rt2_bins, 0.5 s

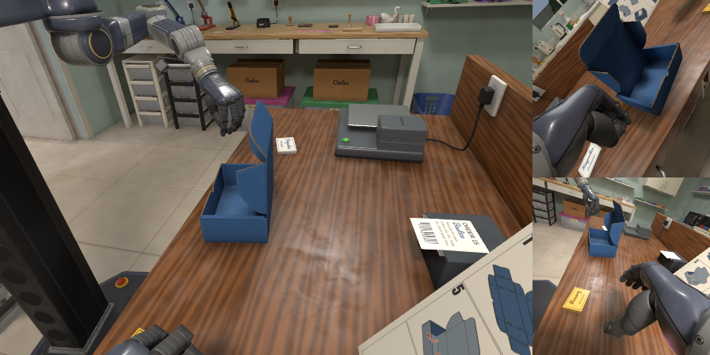R 437 -420 128, -23 39 -89, 50 84 23, 78, tips 15 0 124, 21 93 125, 4 93 125, -13 94 122, -28 93 108. L 409 170 129, 6 -6 -100, -79 61 -8, 0, tips 13 -43 120, 23 -45 124, 4 -48 124, -12 -51 122, -28 -53 109. Base. Camera 589 -541 448, -10 84 -54, 100 9 -4

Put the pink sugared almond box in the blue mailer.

0 114 79 128 89 99 180 49 128 128 128 128 128 128 128 128 128 128 128 128 128 128 128 140 156 130 133 136 197 255 127 141 133 129 121 131 127 124 130 128 128 128 128 128 128 128 128 128
